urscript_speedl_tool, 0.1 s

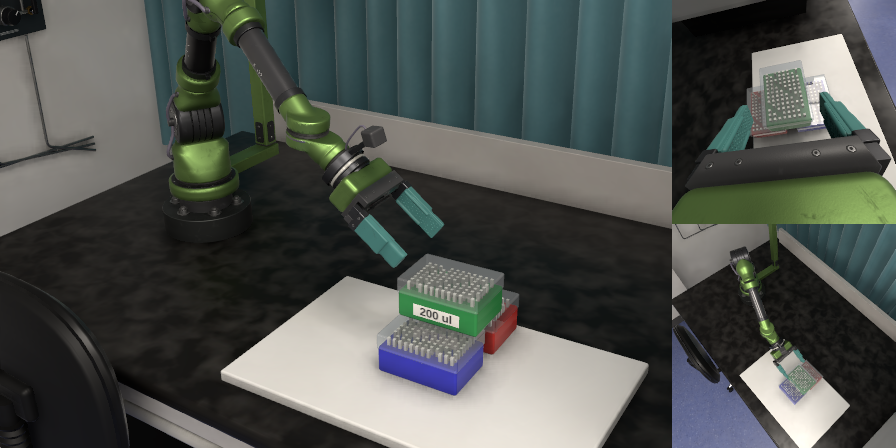R 83 550 1096, 65 61 -45, -57 0 -82, 94. Camera 729, -2 43 90, 100 4 0

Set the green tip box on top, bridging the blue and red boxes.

speedl(in_tool([0.029, 0.002, -0.170, -0.02, 0.03, 0.00]), a=5)
rq_move(0)
